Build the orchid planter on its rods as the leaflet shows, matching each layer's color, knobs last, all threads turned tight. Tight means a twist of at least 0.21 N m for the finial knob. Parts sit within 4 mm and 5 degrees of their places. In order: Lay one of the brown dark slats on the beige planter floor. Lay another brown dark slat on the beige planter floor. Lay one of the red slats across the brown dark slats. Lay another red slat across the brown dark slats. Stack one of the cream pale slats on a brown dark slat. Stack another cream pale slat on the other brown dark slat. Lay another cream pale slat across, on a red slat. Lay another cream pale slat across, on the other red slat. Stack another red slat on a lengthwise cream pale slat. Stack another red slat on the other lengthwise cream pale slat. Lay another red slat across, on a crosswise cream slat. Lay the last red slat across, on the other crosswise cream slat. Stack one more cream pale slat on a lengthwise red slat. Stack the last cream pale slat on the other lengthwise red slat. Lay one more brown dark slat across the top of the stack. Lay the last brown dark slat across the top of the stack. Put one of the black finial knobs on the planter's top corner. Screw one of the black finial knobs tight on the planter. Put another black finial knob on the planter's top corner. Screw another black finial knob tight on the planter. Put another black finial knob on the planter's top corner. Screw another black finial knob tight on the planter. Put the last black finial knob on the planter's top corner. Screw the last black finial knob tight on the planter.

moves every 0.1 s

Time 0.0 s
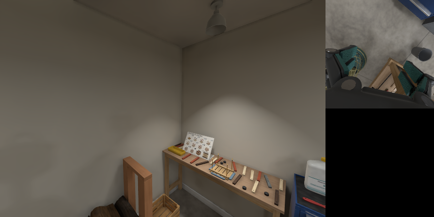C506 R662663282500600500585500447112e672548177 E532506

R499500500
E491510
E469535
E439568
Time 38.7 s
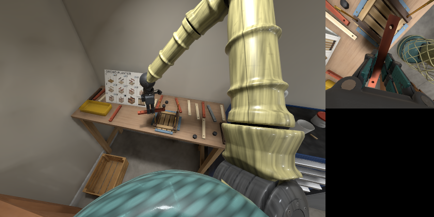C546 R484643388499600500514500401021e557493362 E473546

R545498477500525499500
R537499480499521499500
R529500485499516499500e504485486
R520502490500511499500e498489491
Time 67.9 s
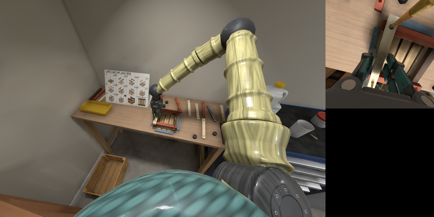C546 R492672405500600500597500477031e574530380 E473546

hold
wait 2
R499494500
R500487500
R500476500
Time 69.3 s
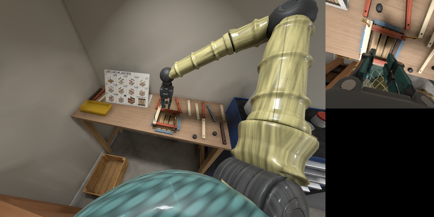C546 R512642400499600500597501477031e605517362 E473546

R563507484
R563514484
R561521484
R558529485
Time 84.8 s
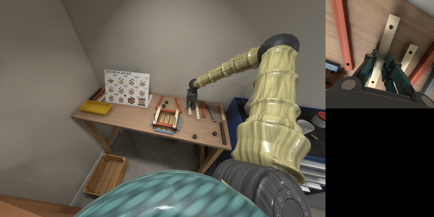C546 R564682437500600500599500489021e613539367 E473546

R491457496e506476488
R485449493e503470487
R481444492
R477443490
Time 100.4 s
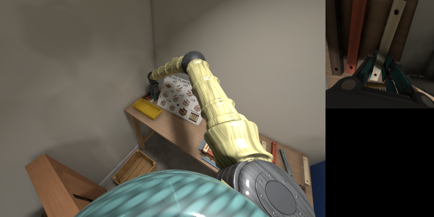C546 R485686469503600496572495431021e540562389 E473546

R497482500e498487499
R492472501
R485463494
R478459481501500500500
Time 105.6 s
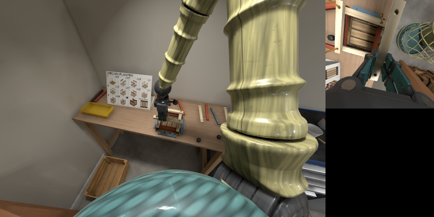C546 R502642372500600500477500403021e539473343 E473546

R501503500
hold
hold
hold
hold
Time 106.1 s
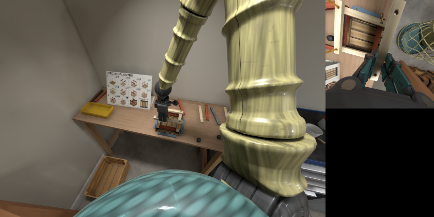C546 R502643372500600500477500403021e538474344 E473546

R500500499
hold
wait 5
R500500505
R500500510
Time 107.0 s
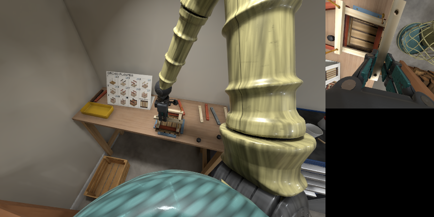C546 R503643373500600500477500403021e539474344 E473546

R501501512
R501502512
R501503509
R500504505
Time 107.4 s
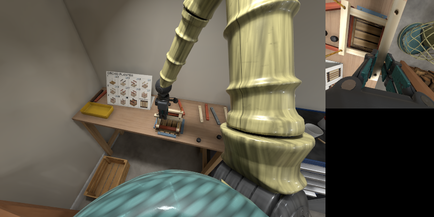C546 R503644378500600500477500403021e542476347 E473546

R499505501
R499505500
R500505500
R500505500
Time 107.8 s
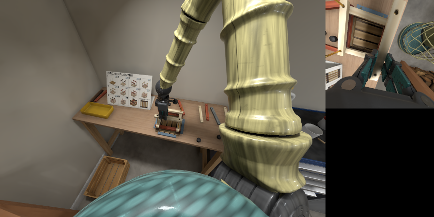C546 R503647378500600500477500403021e540478349 E473546

R500504500
hold
hold
hold
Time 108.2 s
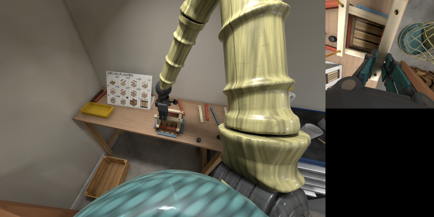C546 R503648378500600500477500403021e539479349 E473546

hold
R500506500
R500514500
R499525500e479516513
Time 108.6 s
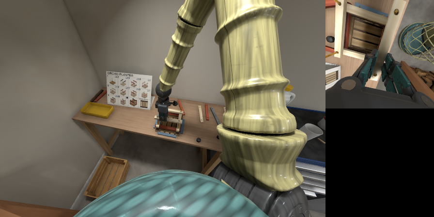C546 R503652378500600500477500403021e537481351 E473546

R499532500e472521516
R500534500e471524516
R500530499e474522514
R500522499e481517510
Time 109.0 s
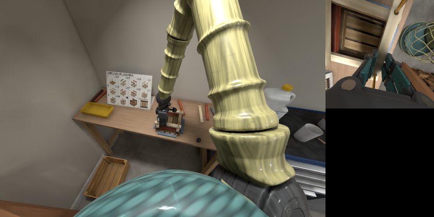C546 R503666378500600500477500403021e526491358 E473546

R500512500e488510505
R500505499e494504502
R500501499500500500510e497501500
hold
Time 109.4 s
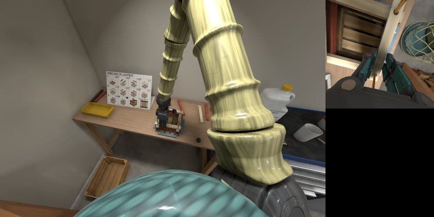C546 R503668378500600500477500403031e523493359 E473546

hold
hold
hold
hold
hold
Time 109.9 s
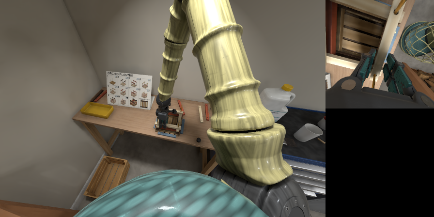C546 R503668378500600500477500403031e523493359 E473546

R499495500
R500488500
R500478500
R500469499
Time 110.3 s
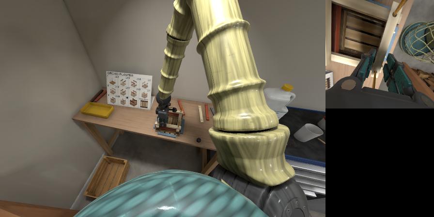C546 R503663378500600500477500403031e527489357 E473546

R500457499e533470478
R498451501500498500500e539469476
R489461513500491500500e538484489
R479478527499483500500e531504506
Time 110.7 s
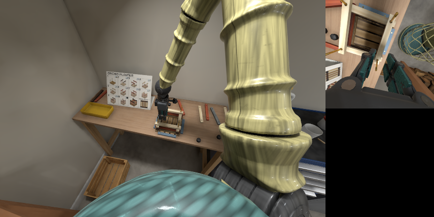C546 R501645380500600501482501402031e542478350 E473546

R472492537499476500500e523519519
R470499540499473500500e517526525
R470500538500472500500
R470500537501471500500
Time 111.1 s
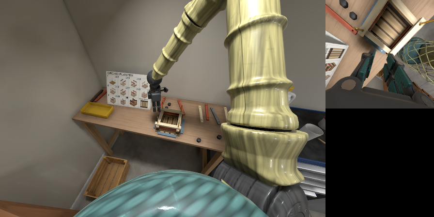C546 R491642394500600499515499401031e550488358 E473546

R469500537501471500500e506531525
R469501538500472500500e502531523
R471501537500473501500e499530521
R473501534500475501500e497528518
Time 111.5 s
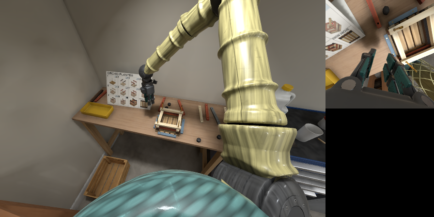C546 R477642413500600499559499419031e552502368 E473546

R478500527501479501500
R482500521501483501500
R487500514501489500500
R492500508500493500500
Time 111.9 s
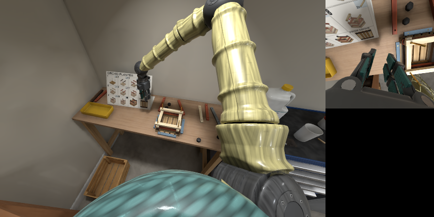C546 R469642423500600500578500437031e550510374 E473546

R496499503
R499499501
hold
hold
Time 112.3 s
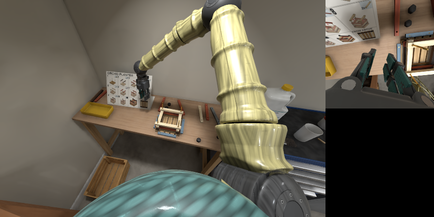C546 R469642424500600499579500439031e550511374 E473546

hold
B506500506
B516500518
B527501531
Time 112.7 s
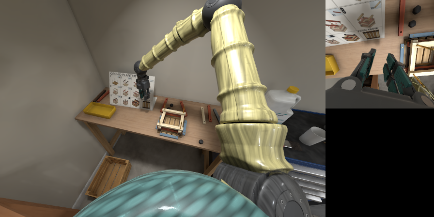C546 R468642424499600500579500439031e551511374 E473546

R495503502 B537502542
B546502550
R497500500 B552503555
B555503561
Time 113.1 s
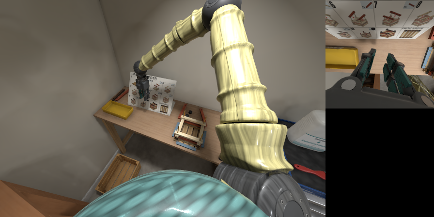C546 R468642424500600500579500439031e554511371 E473546

B556503560
B554503557
B550503553
B544502546
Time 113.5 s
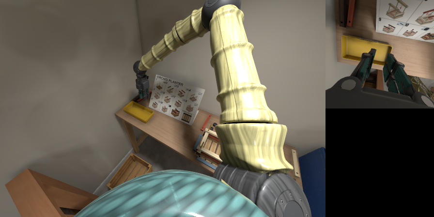C546 R468643424500600499579499439031e553511371 E473546

B534502535
B524501525
R502498497 B513501511
R504498498
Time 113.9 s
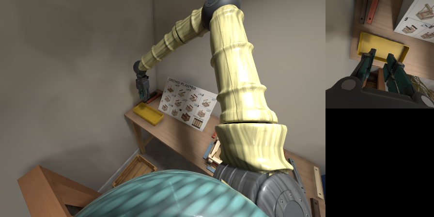C546 R469643424500600499579499439031e550511373 E473546

hold
hold
hold
R500501506 B500500500
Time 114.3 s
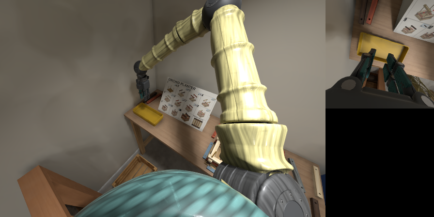C546 R469642424500600500579500439031e550511374 E473546

R503501512
R506504522500501500500
R508510531500502500500
R509522540500503500500
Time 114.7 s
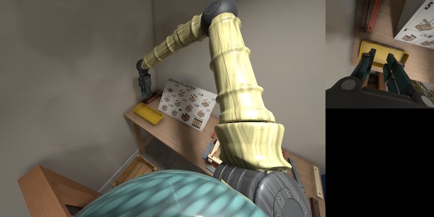C546 R471644433500600499578500438031e550517377 E473546

R510535545500503500500e493536515
R511542547501503500500e488542516
R511545547501503500500e488547516
R510545545501503500500e486549514
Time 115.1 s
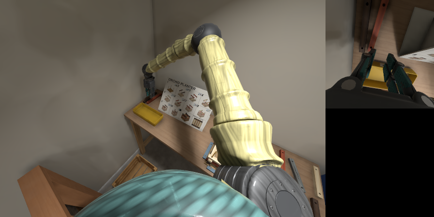C546 R477664455500600498575499434031e546536384 E473546

R509542543502502500500
R508536536502502500500
R506528529502502501500
R504519520
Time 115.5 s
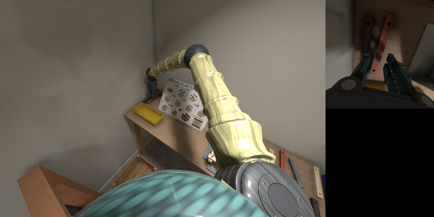C546 R481677469500600499573499432031e541555388 E473546

R502511512501501500500
R500504505
hold
hold
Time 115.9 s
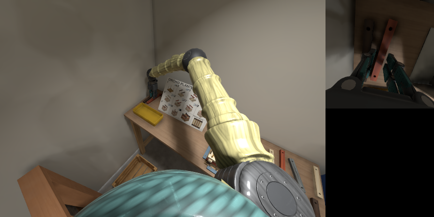C546 R482680472500600499572499431031e540560389 E473546

hold
hold
hold
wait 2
R500501498
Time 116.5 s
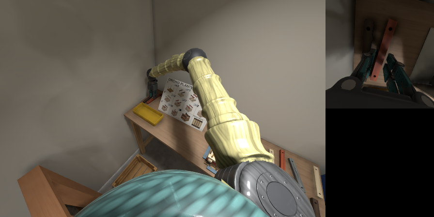C546 R481680472500600500572500431031e540559389 E473546

R501504497
R502505498
R501505498
R500507499
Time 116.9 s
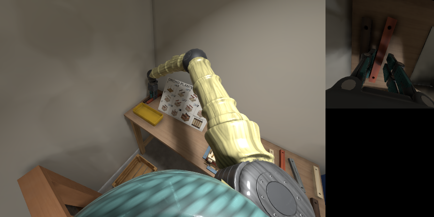C546 R482682471500600500572500431031e540560389 E473546

R500511499
R500510499
R499506500
R499501500
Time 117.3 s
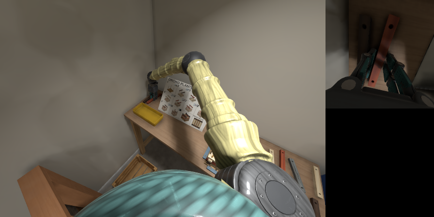C546 R482686471500600499572500431031e540563389 E473546

hold
hold
hold
R500500500501500500469
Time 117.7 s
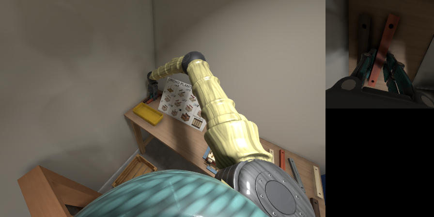C546 R482686471500600500572500431031e540563389 E473546

hold
hold
hold
R500498499
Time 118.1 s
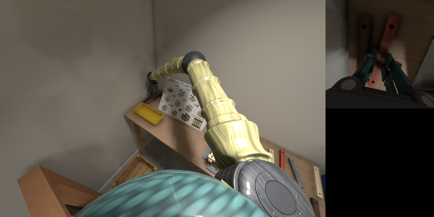C546 R482686471500600500572500431021e540563389 E473546

R500494499
R500488500
R499478499e502484499
R498470496e502476498
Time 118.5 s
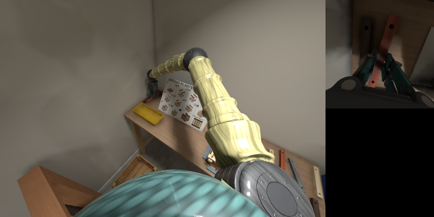C546 R482680471500600501572501431021e541559388 E473546

R491464485
R483463471
R475467459
R470473451
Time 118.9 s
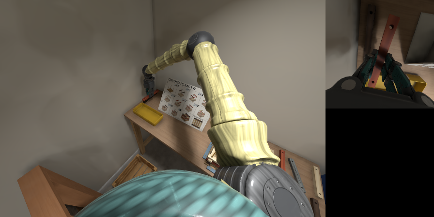C546 R473665458500600501572501431021e542542386 E473546

R470477449e491464490
R471477448e488463488
R473479446498498500500e489465487
R475480444498495500500
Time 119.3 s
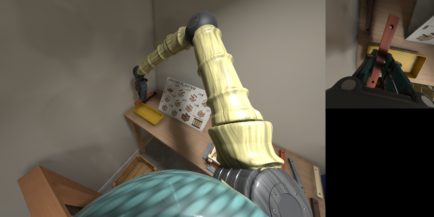C546 R461656435500600501574501433021e538526381 E473546

R479482443499486500500
R482484443499477500500
R484485442499472500500e500479490
R485486442499471499500
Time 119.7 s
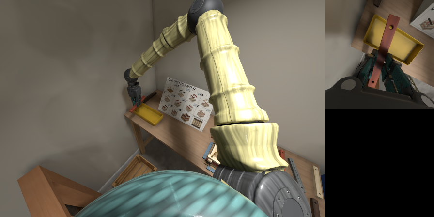C546 R453649411500600501592501462021e538515375 E473546

R486487440499471499500
R487487441499472500500e498485491
R488488444499473500500
R488489447499474500500
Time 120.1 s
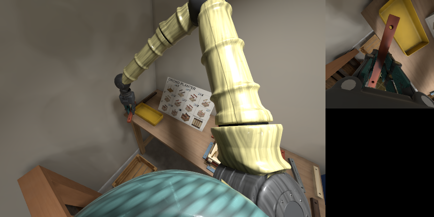C546 R448644389500600501600500497021e536507371 E473546

R490490455499478500500
R492492465499483500500
R494495477499489500500e495496497
R497498486499493500500
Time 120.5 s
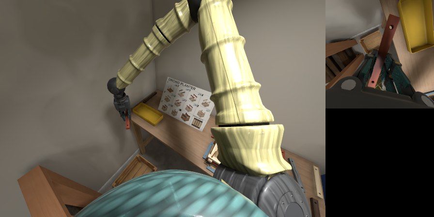C546 R444641374500600500597500523021e534504369 E473546

R498499493
R499499498500499500500
R500499500
hold
hold
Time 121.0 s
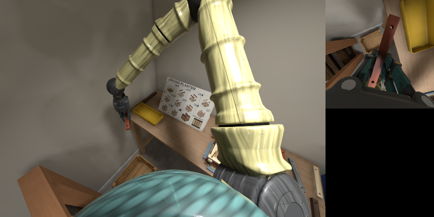C546 R444640372500600500596500526021e534504369 E473546

B499500495
B496500485
B493500474
R502499499 B490500464
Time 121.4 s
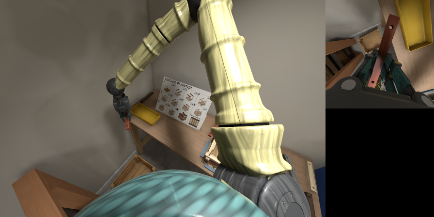C546 R444640372500600500596500526021e537504368 E473546

R502499499 B488500455
B486501447
R501499500 B483501438
B481501432
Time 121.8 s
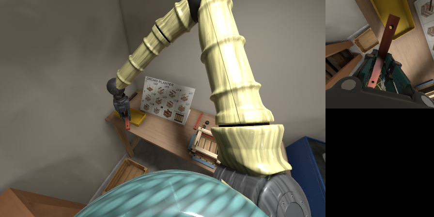C546 R445640372500600500597500526021e535504369 E473546

B480501427
B479502423
B478502421
R500500500 B478502420
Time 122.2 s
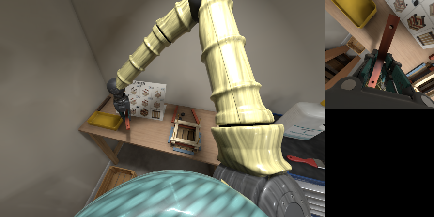C546 R445640372500600500597500526021e535504369 E473546

B478502422
B479502424
B480501427
B481501433
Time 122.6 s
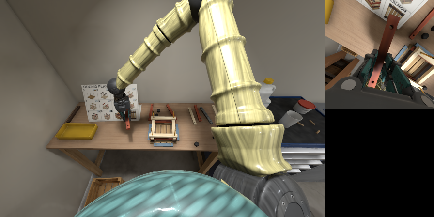C546 R445640373499600500597501526021e535504369 E473546

B482501437
R499500499 B485501444
B487501453
R498500500 B490501463
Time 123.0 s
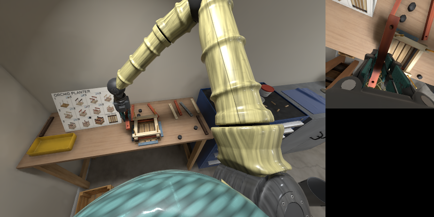C546 R444640372499600500596501526021e534504369 E473546

B493501473
R498500500 B496500483
R497500499
hold
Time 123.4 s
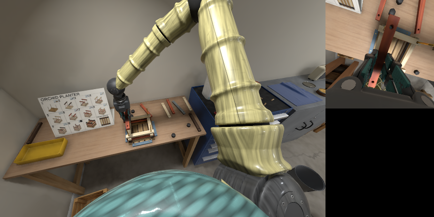C546 R444640372500600500597500526021e534504369 E473546

hold
R500500500
hold
hold
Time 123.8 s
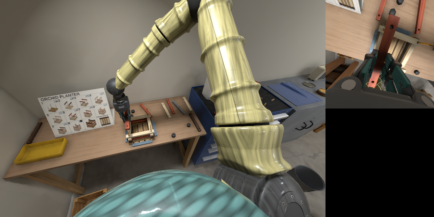C546 R444640372500600500596500526021e534504369 E473546

hold
hold
hold
R501500500
